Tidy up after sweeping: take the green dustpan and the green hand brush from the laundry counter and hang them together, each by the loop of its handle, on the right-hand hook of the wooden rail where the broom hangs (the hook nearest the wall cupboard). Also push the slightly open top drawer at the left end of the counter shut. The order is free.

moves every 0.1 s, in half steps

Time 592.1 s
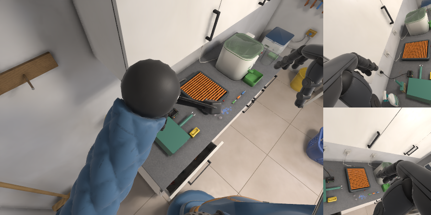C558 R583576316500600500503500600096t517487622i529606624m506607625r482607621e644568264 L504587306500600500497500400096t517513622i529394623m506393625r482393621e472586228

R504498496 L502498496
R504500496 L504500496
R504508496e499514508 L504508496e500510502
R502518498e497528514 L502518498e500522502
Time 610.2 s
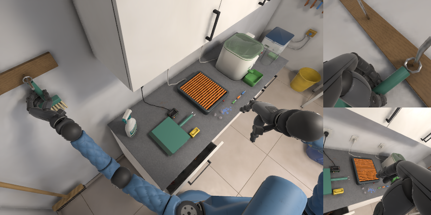C558 R583632316500600500503500600096t517487622i529606623m506607625r482607621e646628278 L378643352470493595595509531015t517470623i525439625m506440625r486440621e461703280

hold
hold
R506508502502498502500t500504501i500496501m500495500r500495500 Lt502484495i499510497m500504498r500503499
R510518507502496504500e527504512 Lt499500500i500501500m500501500r500500501
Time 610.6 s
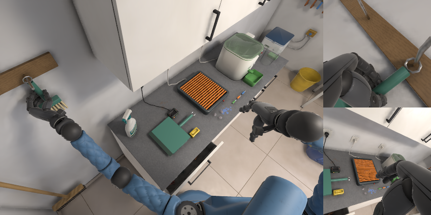C558 R583633317500600500503500600096t517488622i529605624m506606625r482606621e648628279 L378643352470493595595509531015t518471623i525439625m506440624r486440621e462703280

R513528513502492506500i500496501m500495500r500495500e541504513 Lt500501500i500499500m500499500r500499500
R515536515501490508500t500506501i499494500m500495500r500495500e548510522 Lt500501500i500498500m500498500r500498500
R521546520503488508500t500508501m500495500r500495500 Lt500501500i500498500m500497500r500497499
R522554524505488510500i500495500m500495500r500495500 L505498492t500502500i500498500m500497500r500497500
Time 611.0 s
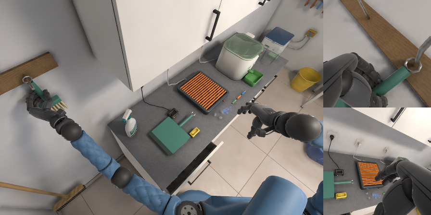C558 R586643322493600502494497600084t517497624i528596625m506598625r483598621e659630283 L378643352470493595595508531021t518474624i525436625m506437625r486438621e462703280

R526558526505486510500t500504500i500495500m500495500r500495500 L508498479t499507500i501492500m500491500r499490500
R528558528505484510500t500503500i499495500m500495500r500495500 L513498461t499511500i501487500m500486500r499490500
R526560526505484510500t500503500i500495500m500495500r500495500 L521500439t499515500i502484500m500486500r499486500
R526560526505486510500t500504500i500495500m500495500r500495500 L528500422498500498500t500513500i501486500m500485500r499484500e484540451
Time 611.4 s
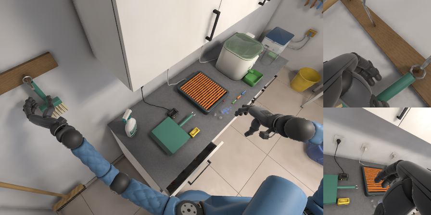C558 R591657328485599505483492598074t517501624i528591625m506592625r483591621e675639291 L381644342469493595595508531048t517486624i526421625m506422625r485425621e459709275

R526560526505486510500i500495500m500495500r500495500e557558535 L535498414490496493500e485528455
R528560528507484511500t500503500i500495500m500495500r500495500 L543494415481494488500
R528562528507484511500t500503500i500495500m500495500r500495500 L558494430473496486500t500501500
R528562526507486511500t499503500i500495500m500495500r500495500 L574494448469498486500
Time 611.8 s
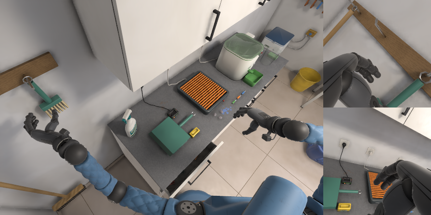C558 R596671335476597508472486595064t517505624i527584625m506586625r484585621e688652297 L392644326466511594594505533061t517492624i527415625m506415625r484415621e457712267

R526562526509486511500t499504500i500495500m500495500r500495500 L586498473469506488500
R524562526511484511500i500495500m500495500r500495500 L594504499469514492500
R524564526511484511500t500504500i500495500m500495500r500495500 L597512522468520496500
R526564524509486511500i500495500m500495500r500495500 L594518533472524498500e493478485
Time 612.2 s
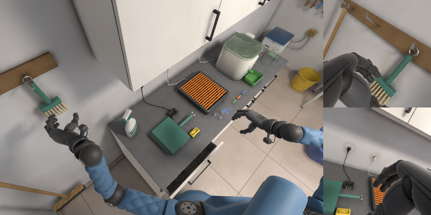C558 R601686342467594512463476590054t517509624i526578625m506580625r485579621e700666299 L412647328477533591597507522061t517492624i527415625m506415625r484415621e455707263

R526564522509488513500t500504500i500495500m500495500r500495500 L589526541474524500500e497486492
R525564520511488513500t500504500i500495500m500495500r500495500 L585530545476524502500e500492502
R527566518509488515500t500504500i500495500m500495500r500495500 L582534549480524502500e502498506
R527568516507490515500t500505500i500495500m500495500r500495500 L578540548482524503500
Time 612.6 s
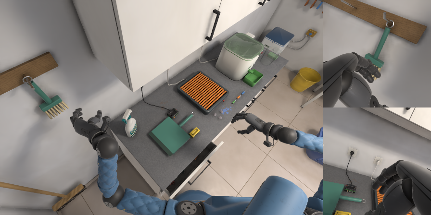C558 R606701346457589515458466584043t517513624i526572625m506573625r485573621e710681297 L431656338492549587599510503061t517492624i527415625m506415625r484415621e455706263

R527568512507492517500t500505500i500495500m500495500r500495500 L579544546482524505500
R525568508507494519500t500505500i500495500m500495500r500495500 L579546544484522505500
R528570504502494520500t500505500i500495500m500495500r500495500 L577548544486520505500
R528570500500494520500t500506500i500495500m500495500r500495500 L575548544486520505500
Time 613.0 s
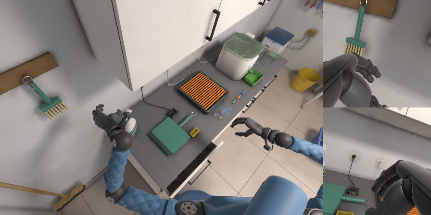C558 R611716348444581515459457581031t517519624i525566625m506567625r486567621e718696291 L448667348503559581598514486061t517492624i527415625m506415625r484415621e456708266

R528570498498496520500t500506500i500495500m500495500r500495500e527550466 L575552542486520503500
R526568496498498520500t500506500i500495500m500495500r500495500e523546466 L575554540488520503500
R529568494496500520500t500506500i500495500m500495500r500495500 L575556540488520505500
R529568490495500518500t500506500i499495500m500495500r500495500 L573556538488518505500
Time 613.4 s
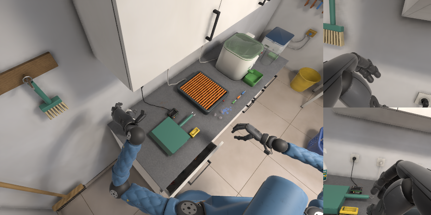C558 R617732348432572513465453581018t517526624i525560625m506561625r486561621e724707283 L465680358513567573594514470061t517492624i527415625m506415625r484415621e459713271

R527570486495498518500t500506500i499495500m500495500r500495500 L573556536488518503500
R525568484495498516500t500506500i499494500m500495500r500495500 L573558536488518503500
R525568484495500514500t500506500i499494500m500495500r500495500 L573558536488518503500
R525566482495502514500t500506500m500495500r500495500 L573558536488516503500e523520534
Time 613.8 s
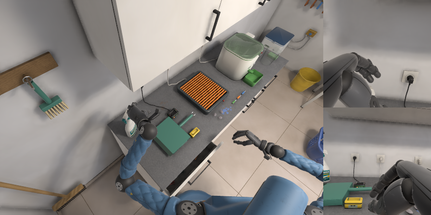C558 R621745345425565510469452582006t517533624i524554625m506556625r487555621e726717275 L479692365519574565590513458061t517492624i527415625m506415625r484415621e463718278

R524566478495502512500t500506500m500495500r500496500 L573560536488516503500
R522566476495502510500t500506500 L574560534488516503500
R520566477497502508500t500505500m500499500 L574560534486516505500
R518568477497502508500t501509497i500495498m500497499 L572560534486514505500
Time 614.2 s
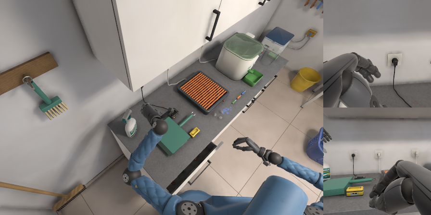C558 R627762340420559509475453584000t517539624i524552625m506551625r487552621e727726267 L498708374524581553583511445061t517492624i527415625m506415625r484415621e470723286

R514568477500504506500t502514495i499492497m500496498 L572562532486514505500
R510568477502504504500t502515494i499491496 L574562532483514507500
R506568476502506502500t501511496i499493497 L574562532483514507500
R502568480502508500500t501504499i500497499m500500499 L574562532483512509500
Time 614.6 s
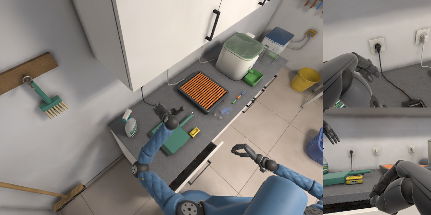C558 R628778335418556512479451585000t516542623i524551625m506550624r487551621e725736260 L514723381525589539576507436061t517492624i527415625m506415625r484415621e479728295

R493570483504510498500t501501499i500498499e472556474 L576562530483510509500
R485570487506512498500i500498499e464560473 L576560528485510509500
R479568490506514498500t500502499m500499500e452570466 L576562526485510511500
R472564494506516498500 L576560526483510511500
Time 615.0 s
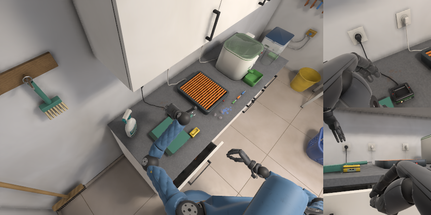C558 R625793334421556522487448584000t516540623i524552625m506550624r487551621e717750253 L531738387520595525570504429061t517492624i527415625m506415625r484415621e492730303

R470558500504518498500 L578562524483508511500
R468552501502518498500 L577560522485506511500e569500536
R470542502500516498500 L571554518485504511500e564496529
R474532502500514498500 L559544513487502509500
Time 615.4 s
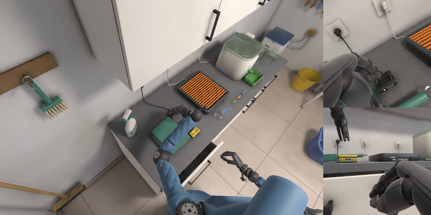C558 R618805335425557533497447585000t516540623i524552625m506550624r487551621e703764244 L547751392513598513567501426061t517492624i527415625m506415625r484415621e507731311

R482522503500512498500 L544532507491502507500
R488516501500508500500 L530520504496502506500
R492506499 L514510501
hold
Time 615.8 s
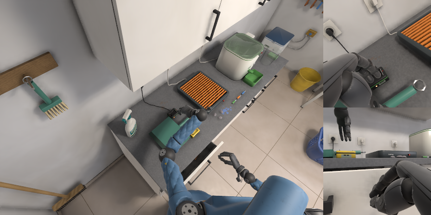C558 R616808335426557536501447585000t516540623i524552625m506550624r487551621e695769240 L553756393509599509566501425061t517492624i527415625m506415625r484415621e514731313

R500498498 L498498498
hold
hold
hold
R498494498t501503499 L498498498
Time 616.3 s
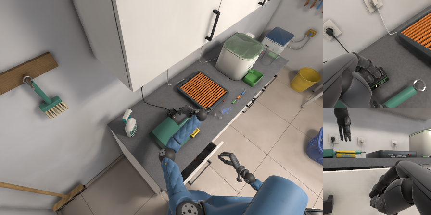C558 R616808335426557536501447585000t516540623i524552625m506550624r487551621e695769240 L553756393510599509566501425061t517492624i527415625m506415625r484415621e514731313

L496498498
R498494498t501504499i500497499
hold
L498496498
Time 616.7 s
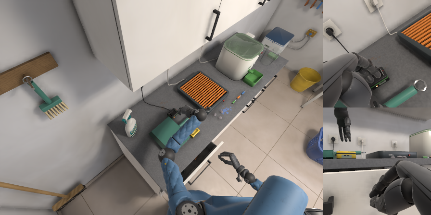C558 R616807335426557536501447585000t517541623i524552625m506550624r487551621e695769240 L552756393510599509566501425061t517492624i527415625m506415625r484415621e514731313

R500498498t500503499i500498499
R496498502
R487498511
R478498522
R474498528498502498500
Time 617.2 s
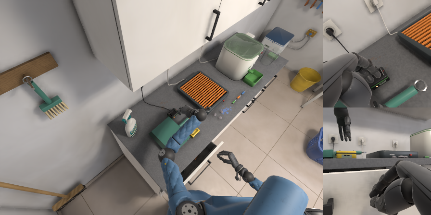C558 R614807337426557536501447585000t516541623i524552624m506550624r487551621e693770243 L552756393510599509566501425061t517492624i527415625m506415625r484415621e514731313

R470500530
R467498532i500497500
R467498534i500500501
R463498535
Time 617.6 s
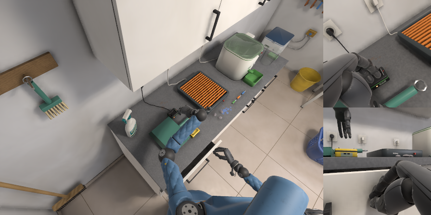C558 R607808345427558536501448585000t516539623i524549624m506550624r487551621e685772248 L552756393510599509566501425061t517492624i527415625m506415625r484415621e514731313

R465496535t501504499i500501500
R465496535
R467496534
R472496526t501504499
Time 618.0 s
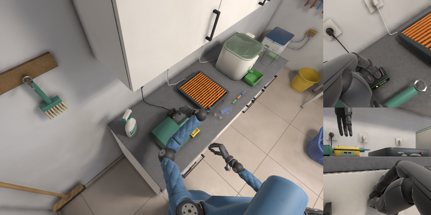C558 R601808352427558536501448585000t516539623i524549624m506550624r487551621e678773255 L552756393510599509566501425061t517492624i527415625m506415625r484415621e514731313

R485496513
R504496494
R520492477
R531488464
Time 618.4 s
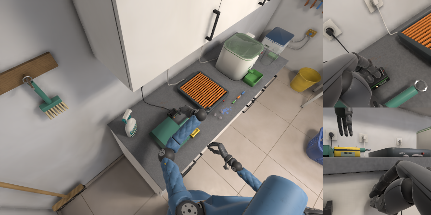C558 R600807353427558536501448585000t516540623i524551625m506550624r487551621e678774255 L552756393510599509566500425061t517492624i527415625m506415625r484415621e514731313

R537484461
R535486461
R531488464 L500498498
R522490474
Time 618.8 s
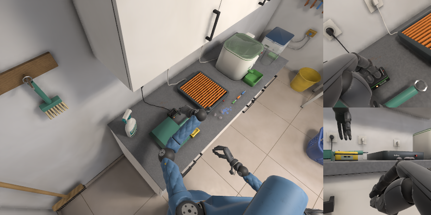C558 R607805345427558537501448585000t516540623i524551625m506550624r487551621e685773246 L552756393510599509566501425061t517492624i527415625m506415625r484415621e514731313

R515492483
hold
hold
hold
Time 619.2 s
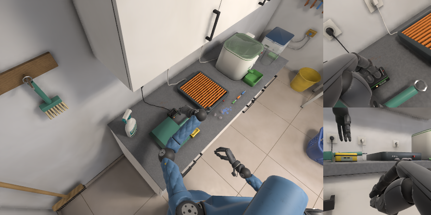C558 R609804343427558537501448585000t516540623i524551625m506550624r487551621e687772244 L552756393510599509566501425061t517492624i527415625m506415625r484415621e514731313

L498506496t500496500i500503500m500505500r500504500
L498518496i500504500r500505500
Ri500498499 L496530496t500496500m500505500r500505500
L496540496t500496500i500505500m500505500r500505500
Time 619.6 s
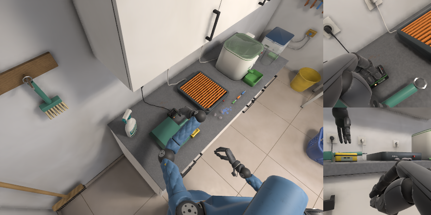C558 R609804343427558537501448585000t516540623i524551625m506550624r487551621e687772244 L552760393510599509566500425053t517488624i527419625m506419625r484419621e513733312

L494550494t500496500i500505500m500505500r500505500
L494552496500498500500t500496500i500505500m500505500r500505500
L494548496t500496500i499506500m500505500r500505500
L496538496t500496500i499506500m500505500r500505500
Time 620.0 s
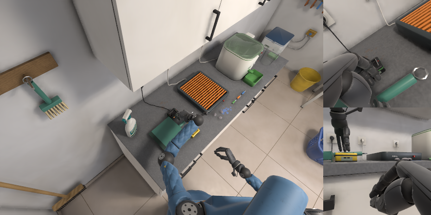C558 R609804343427558537501448585000t516540623i524551624m506550624r487551621e687772244 L551770392509599509567500426044t517485624i526424625m506425625r485424621e513738309

L496528496500500500500t500496500i499506500m500505500r500505500
L498518496t500495500i499506500m500505500r500505500
L500508496t500495500i499506500m500505500r500505500
Lt500495500i499507500m500505500r500505500
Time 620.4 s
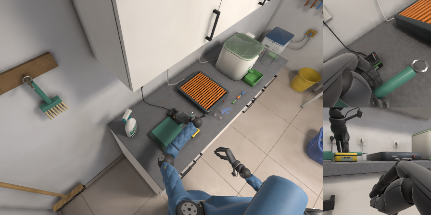C558 R609804343427558537501448585000t516540623i524551624m506550624r487551621e687772244 L550777392509599509567500426030t517479624i525433625m506432625r485431621e513740307

Lt500495500i499507500m500505500r500505500
Rt501504499 Lt500494500i499507500m500505500r500505500
Lt500494500i499507500m500506500r500505500
Lt500499500i500502500m500506500r500505500
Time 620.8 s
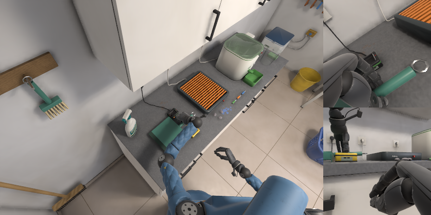C558 R609804343427558537501448585000t516540623i524551624m506550624r487551621e687772244 L550777392509599509567500426020t517474624i525439626m506437625r486437621e513740307

Ri500497499 Li500501499m500506500r500505500
Lt501490498i499508498m500502499r501508500
Lt502476493i499514495m500503497r500502499
Rt501503499i500498500 Lt504465487i498519493m500506496r500505498
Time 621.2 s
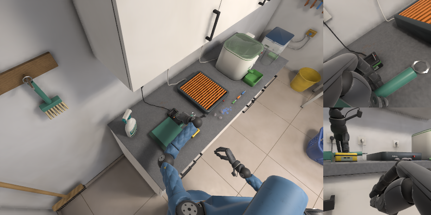C558 R609804343427558537501448585000t516541623i524551624m506550624r487551621e687772244 L550777392509599509567500426017t517475624i525441625m506441625r486442622e513740307

Lt504463485i498520491m500508496r500506498
Ri500498499 Lr500505498
Lt504465486
Lr500506498
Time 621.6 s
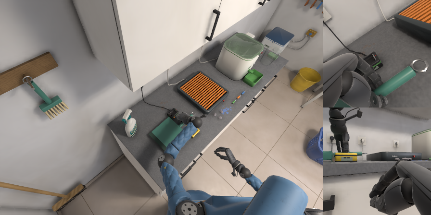C558 R609804343427558537501448585000t516540623i524551625m506550624r487551621e687772244 L550777392509599509567500426016t517473624i525441625m506441624r486441621e513740307

L500494498i498521491r500505498
L496482496504500496500e486494501
L493466491509500491500
L489452487515500485500
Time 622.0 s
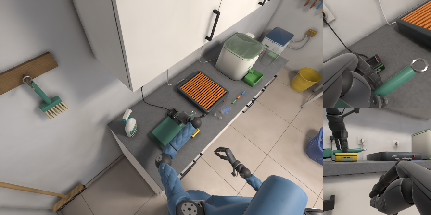C558 R609804343427558536501448585000t516541623i524552624m506550624r487551621e687772244 L549772391514598514567501426016t517473624i525441625m506441624r486441621e510740307

L485440483520500479500
L480430478522500476500
L474424474522500476500
L470426470524500476500
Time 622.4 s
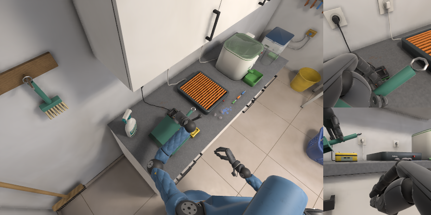C558 R609804343427558536501448585000t516541623i524552624m506550624r487551621e687772244 L545757387531590530567501426016t517473624i525441625m506440624r486441621e498742300

L466430467524500474500e439502457
L465434463524500474500e438500451
L461436461524500474500
L457440459524500474500
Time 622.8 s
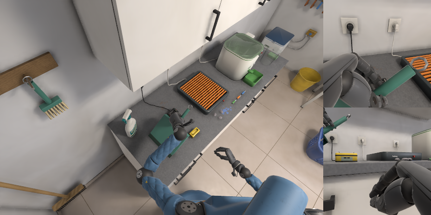C558 R609804343427558536501448585000t516541623i524552624m506550624r487551621e687772244 L537742380548574546568502426016t517473624i525441625m506440624r486441621e485742289

L455442456524500474500
L454446452524500476500
L452448450524500476500
L448452448524500474500
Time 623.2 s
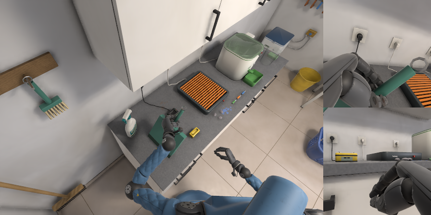C558 R609804343427558536501448585000t516541623i524552624m506550624r487551621e687772244 L527730370561553558568502427016t517473624i525441625m506440624r486441621e472742272

L448452448524500474500
L446446450522500476500
L445438456516500479500e464466427
L450422470503502486500e459438461
